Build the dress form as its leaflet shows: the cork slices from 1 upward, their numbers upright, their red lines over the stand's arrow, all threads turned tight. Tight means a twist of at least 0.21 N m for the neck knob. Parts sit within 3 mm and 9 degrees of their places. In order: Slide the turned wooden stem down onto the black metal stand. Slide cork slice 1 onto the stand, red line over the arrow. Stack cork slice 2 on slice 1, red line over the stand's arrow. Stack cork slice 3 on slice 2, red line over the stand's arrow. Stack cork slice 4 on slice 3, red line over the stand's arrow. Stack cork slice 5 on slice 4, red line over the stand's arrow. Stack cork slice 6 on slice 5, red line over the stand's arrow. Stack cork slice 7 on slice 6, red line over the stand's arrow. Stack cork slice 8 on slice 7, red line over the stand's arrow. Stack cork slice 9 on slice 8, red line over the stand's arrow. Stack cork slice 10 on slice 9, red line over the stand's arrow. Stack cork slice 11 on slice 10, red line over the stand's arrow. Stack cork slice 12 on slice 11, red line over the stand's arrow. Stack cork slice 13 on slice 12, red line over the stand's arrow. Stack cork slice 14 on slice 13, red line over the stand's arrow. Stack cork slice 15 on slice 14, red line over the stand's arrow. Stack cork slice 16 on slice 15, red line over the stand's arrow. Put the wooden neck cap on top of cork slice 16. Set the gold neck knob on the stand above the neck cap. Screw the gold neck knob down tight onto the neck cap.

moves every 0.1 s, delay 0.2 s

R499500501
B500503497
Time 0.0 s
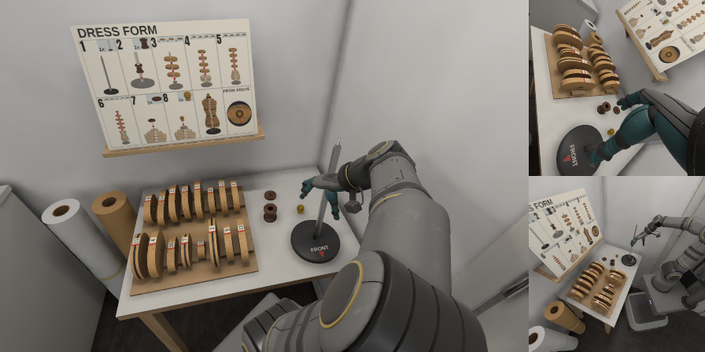C541 R532614353500600500428500570081t513490603i518589604m503590605e523550267

B499511489
B498523477
B497536465
B496546455
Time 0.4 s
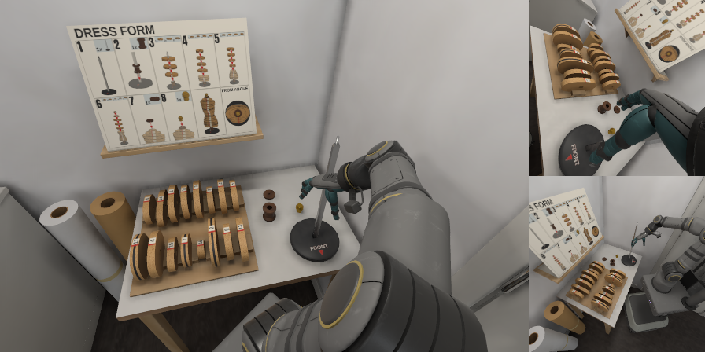C541 R532615353500600500428500570081t513490603i518589604m503590605e522550266

B496554447
B496561440
B496566434
B496569432
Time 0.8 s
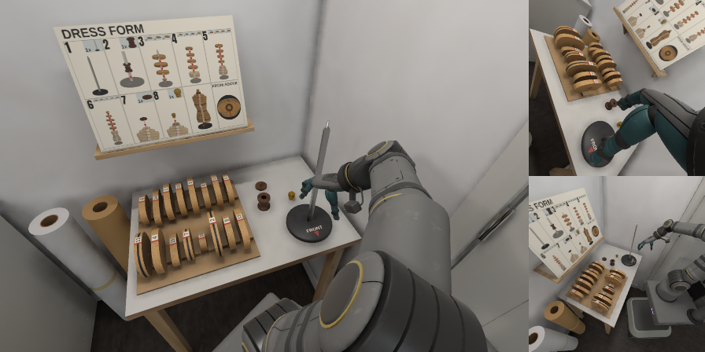C541 R532614353500600500428500570081t513490603i518589604m503590605e522550267

B496569432
B496567434
R500500501 B497563437
B497557444
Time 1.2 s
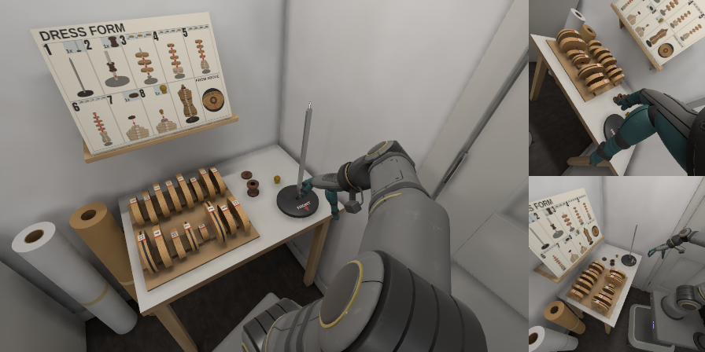C541 R532614353500600500428500570081t513490603i518589604m503590605e523550267

B497548452
B497538462
B497527473
B498515485
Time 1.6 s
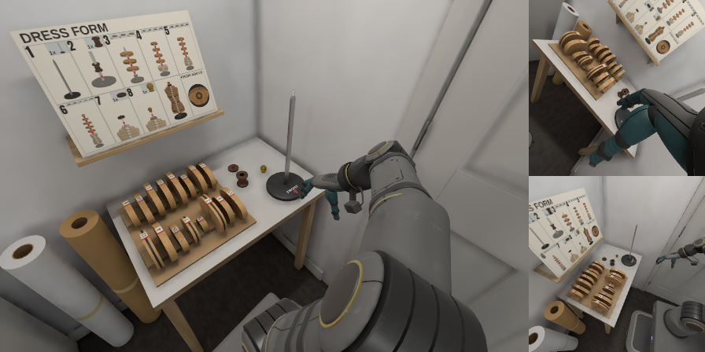C541 R532614353500600501429500570081t513490603i518589604m503590605e523550268

hold
hold
hold
hold
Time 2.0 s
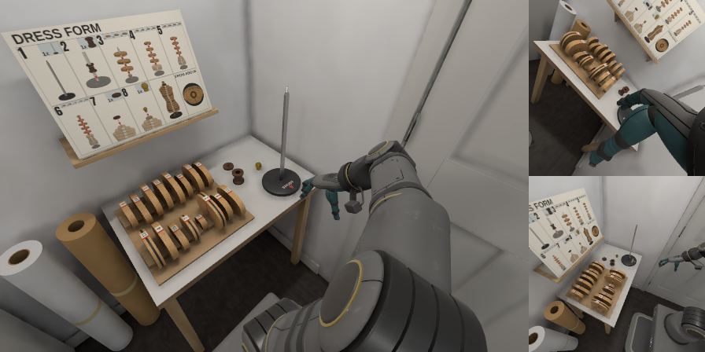C541 R532614353500600500428500570081t513490603i518589604m503590605e523550267

R486506496t500502501i500498501m500497500
R472514496499501501500t500508501i500492501m500492500
R460521507498505506500t500511501i500489501m500488500
R457524524497509512500t500512500i500488500m500488500
